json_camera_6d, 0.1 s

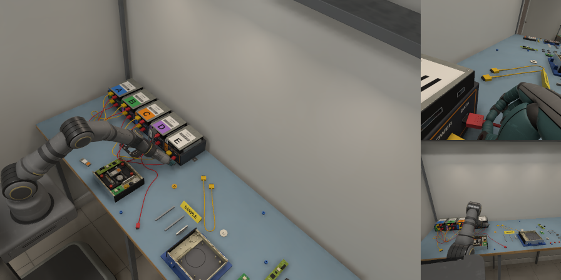R -177 97 1517, 33 28 90, 71 56 -43, 0, tips 15 33 90, 16 45 91, 5 38 54. Base. Camera 1203, 10 -69 -72
{"arm": {"position": [-0.177, 0.097, 1.517], "rotation": [0.624, -0.781, 0.013, 0.708, 0.558, -0.433], "gripper": 0.000, "thumb": [0.015, 0.033, 0.090], "index": [0.016, 0.045, 0.091], "middle": [0.005, 0.038, 0.054]}, "base": [0.000, 0.000, 0.000]}

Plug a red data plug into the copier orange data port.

{"arm": {"position": [-0.180, 0.092, 1.522], "rotation": [0.662, -0.749, -0.013, 0.657, 0.589, -0.471], "gripper": 0.000, "thumb": [0.016, 0.039, 0.087], "index": [0.017, 0.039, 0.088], "middle": [0.005, 0.038, 0.053]}, "base": [0.000, 0.000, 0.000]}
